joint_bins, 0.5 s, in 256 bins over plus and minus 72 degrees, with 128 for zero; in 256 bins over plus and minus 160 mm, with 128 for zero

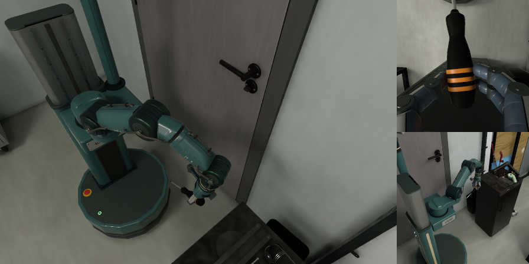R joints 4 -26 56 67 -2 71 -69, 541 121 767, -23 -13 -97, -5 99 -12, 25, tips 0 -22 122, 10 17 122, -10 18 122. Torso joints 564. Camera 839 -127 1594, -49 41 -77, 64 76 0

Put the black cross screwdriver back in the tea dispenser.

130 139 118 128 143 124 172 23 128 128 128 128 128 128 128 128 128 128
